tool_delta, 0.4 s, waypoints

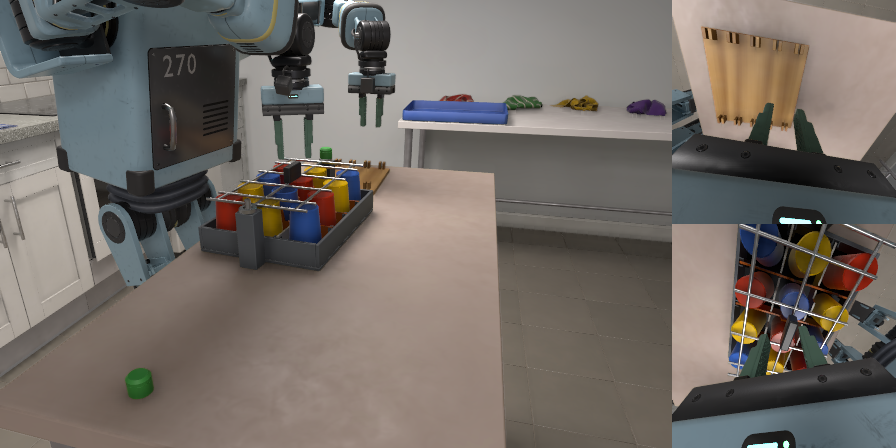R -81 221 919, 0 100 1, -99 0 -16, 41. L 89 230 1279, 0 100 0, 94 0 -35, 30. Base. Camera 386, 0 37 93, 100 1 0

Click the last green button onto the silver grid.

R636569517500500500500 L500500501500500500500
